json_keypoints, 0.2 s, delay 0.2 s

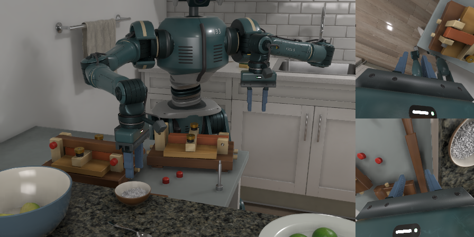R 595 -348 95, -1 0 -100, 84 -55 -1, 52. L 400 100 168, 1 0 -100, -37 -93 -1, 35. Base. Camera 1537 -494 543, -91 26 -31, 27 96 -1
{"right": {"points": [596.2, -348.0, 215.1, 565.3, -328.1, 95.3, 625.3, -367.5, 94.9]}, "left": {"points": [399.1, 100.0, 287.5, 389.6, 74.9, 167.4, 409.9, 126.0, 167.7]}, "base": [0.0, 0.0, 0.000]}

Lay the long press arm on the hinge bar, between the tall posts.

{"right": {"points": [604.3, -353.1, 189.6, 573.8, -334.4, 69.6, 634.5, -372.7, 69.7]}, "left": {"points": [398.8, 99.8, 287.6, 389.2, 74.7, 167.5, 409.5, 125.8, 167.7]}, "base": [0.0, -0.1, 0.000]}
